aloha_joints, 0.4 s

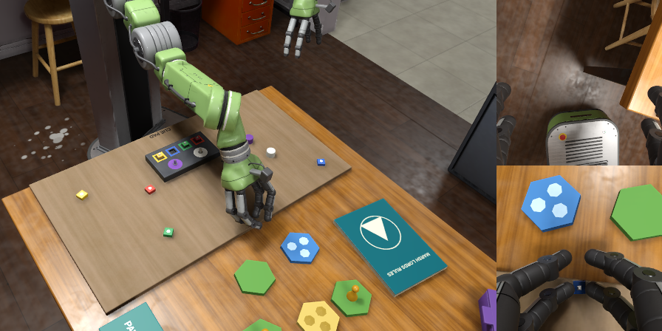R joints 29 36 24 42 160 89 -130, 695 -504 47, 45 -12 -88, -27 -96 0, 12, tips 18 -14 147, 18 13 147, -18 14 147, -18 -13 147. L joints -7 -18 78 61 135 140 -136, 519 110 99, 19 -16 -97, -6 -99 15, 126, tips 18 74 147, 18 -74 147, -18 -74 147, -18 74 147. Torso joints 594. Camera 929 -1076 832, -29 64 -71, 87 49 7
[-0.115, -0.312, 1.359, 1.067, 2.354, 2.438, -2.378, 1.00, 0.018, 0.074, 0.147, 0.018, -0.074, 0.147, -0.018, -0.074, 0.147, -0.018, 0.074, 0.147, 0.502, 0.634, 0.421, 0.725, 2.801, 1.550, -2.264, 0.09, 0.018, -0.014, 0.147, 0.018, 0.013, 0.147, -0.018, 0.014, 0.147, -0.018, -0.013, 0.147, 0.594]

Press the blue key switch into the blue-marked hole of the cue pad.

[-0.116, -0.310, 1.358, 1.065, 2.354, 2.438, -2.378, 1.00, 0.018, 0.074, 0.147, 0.018, -0.074, 0.147, -0.018, -0.074, 0.147, -0.018, 0.074, 0.147, 0.502, 0.633, 0.414, 0.724, 2.807, 1.537, -2.260, 0.00, 0.018, -0.005, 0.147, 0.018, 0.004, 0.147, -0.018, 0.005, 0.147, -0.018, -0.004, 0.147, 0.594]
